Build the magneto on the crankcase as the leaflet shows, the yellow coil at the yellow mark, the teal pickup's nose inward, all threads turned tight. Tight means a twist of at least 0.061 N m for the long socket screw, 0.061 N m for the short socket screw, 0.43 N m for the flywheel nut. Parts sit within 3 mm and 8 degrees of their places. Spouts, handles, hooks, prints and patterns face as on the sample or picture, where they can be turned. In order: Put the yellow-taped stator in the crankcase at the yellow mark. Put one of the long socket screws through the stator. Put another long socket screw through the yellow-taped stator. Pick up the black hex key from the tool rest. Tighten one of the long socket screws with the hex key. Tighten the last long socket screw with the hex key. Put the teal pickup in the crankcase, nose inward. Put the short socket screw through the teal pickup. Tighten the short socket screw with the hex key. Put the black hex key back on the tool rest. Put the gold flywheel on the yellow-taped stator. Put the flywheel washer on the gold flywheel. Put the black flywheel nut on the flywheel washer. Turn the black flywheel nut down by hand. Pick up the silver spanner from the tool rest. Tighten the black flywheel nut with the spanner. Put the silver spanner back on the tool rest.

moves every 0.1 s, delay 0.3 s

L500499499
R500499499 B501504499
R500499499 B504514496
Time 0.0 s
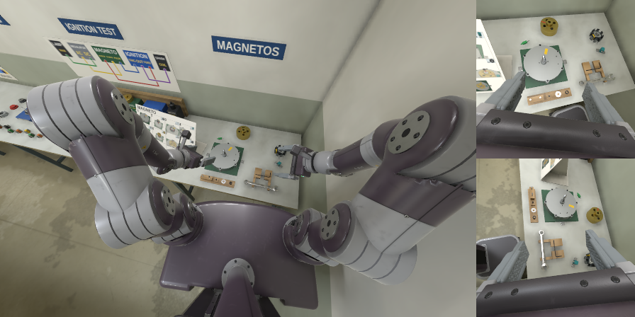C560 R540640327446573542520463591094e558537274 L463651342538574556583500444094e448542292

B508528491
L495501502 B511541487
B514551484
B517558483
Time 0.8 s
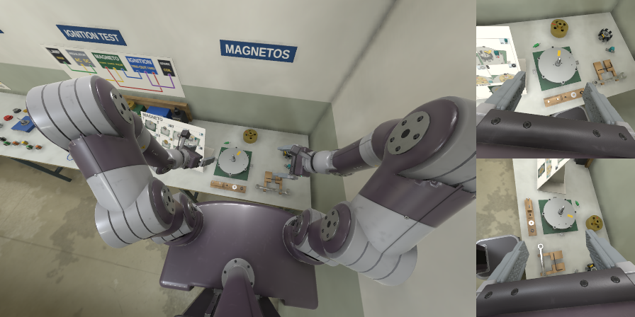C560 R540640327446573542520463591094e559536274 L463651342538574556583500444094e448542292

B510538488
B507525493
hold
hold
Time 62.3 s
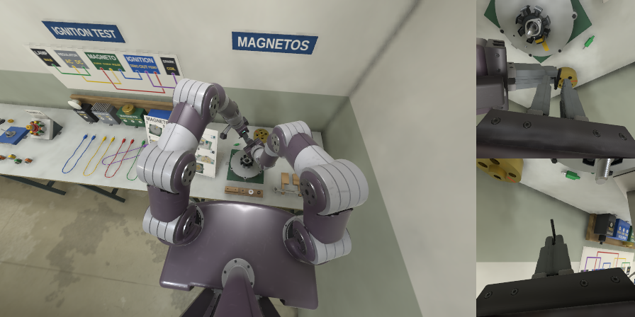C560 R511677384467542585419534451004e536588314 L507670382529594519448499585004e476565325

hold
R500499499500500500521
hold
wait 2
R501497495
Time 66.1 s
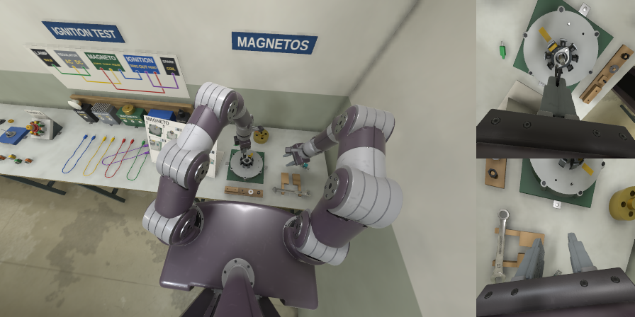C560 R565685352467592522492474596041e572571309 L505682366500600500525500403003e487570327

R511507495495534517500
R510507496495533516500
R507507496496528514500
R504505497498520510500
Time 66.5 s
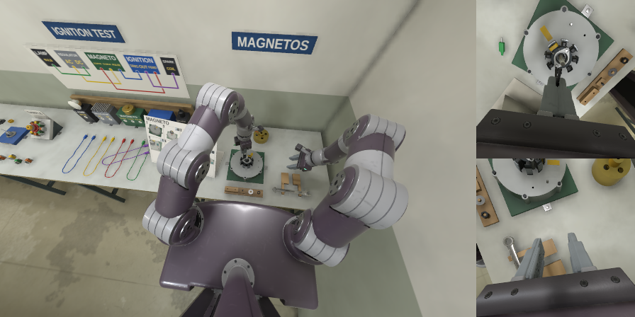C560 R570689350458584535546487588041e580577306 L506682366500600500526500403003e487570328

R502503498499512506500
hold
hold
hold
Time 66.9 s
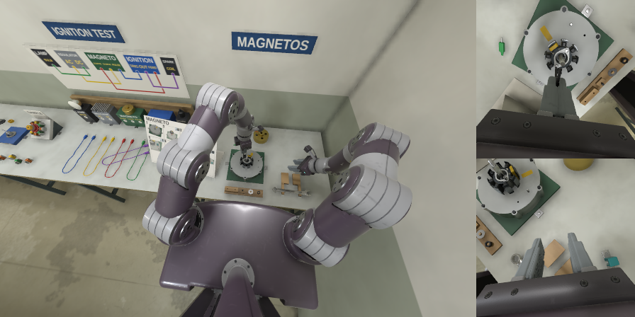C560 R573691349457579544572500569041e584581304 L506682366500600500526500403003e487570328

hold
hold
R498499498 L498499499
R497499498
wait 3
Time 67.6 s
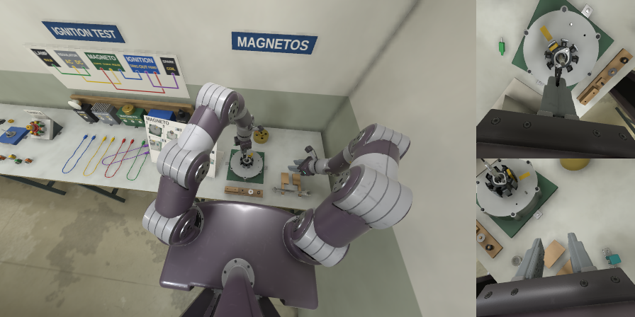C560 R573691349458579545573500569041e584581304 L505682366500600500526500403003e487570328

L499502498
L499503498
L499502498
L499500499
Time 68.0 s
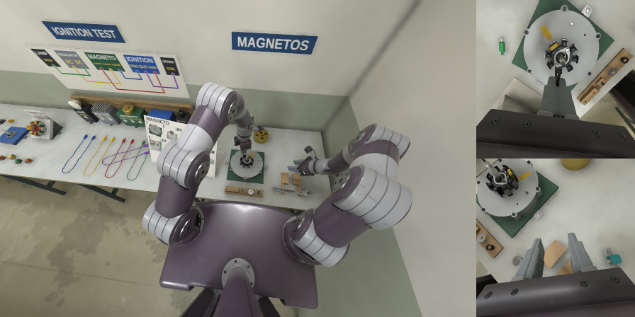C560 R573691349458579545573500569041e584581304 L505682366500600500526500403003e487570328

hold
hold
L499503499
L499506499
hold
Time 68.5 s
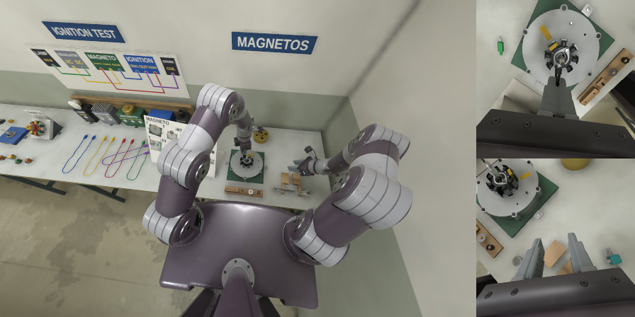C560 R573691349458579545573500569041e584581304 L505684366500600500526500403003e487570328

L499501500
hold
hold
L499500499500515500500
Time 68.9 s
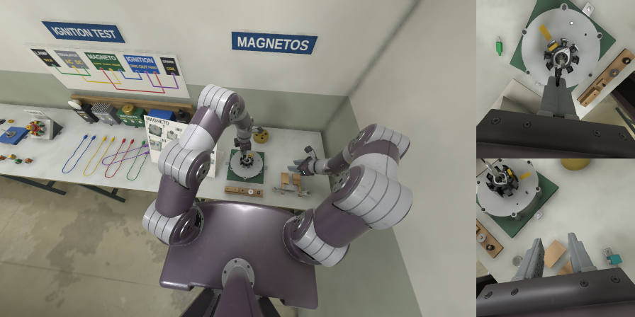C560 R573691349458579545573500569041e584581304 L505685366500600500526500403003e487572328

L499500499500531500500
L499500500500545499500
L499500500500554499500
L500500500501559500500
L500500499501560500500
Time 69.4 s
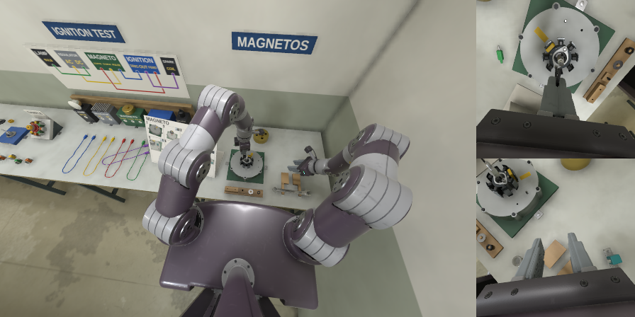C560 R573691349458579545573500569041e584581304 L505685366499600500497500400003e487572329

L500500499500561500500
L500500499500561499500
L500500499500560499500
L500500498500560500500
